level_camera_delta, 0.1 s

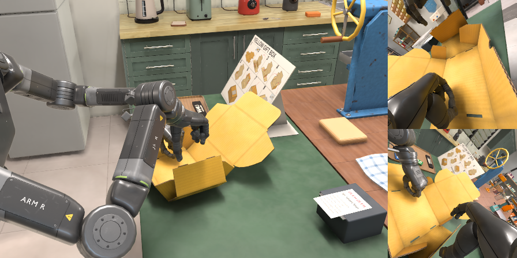R -26 516 821, 10 100 0, 58 -5 82, 76, tips 15 1 124, 23 92 125, 6 92 126, -10 40 66, -21 39 60. L -96 676 1013, 6 100 -4, -78 7 63, 0, tips 17 -40 105, 20 -50 106, 7 -44 63, -10 -43 56, -22 -41 51. Base. Camera 688, -1 49 87, 100 3 0

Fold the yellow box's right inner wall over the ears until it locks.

R484507544499492504501t500501500i500500500r500500500l500500500 L500500500500500500500t500502500i500498501m500499499r500500500l500499499 B500500500
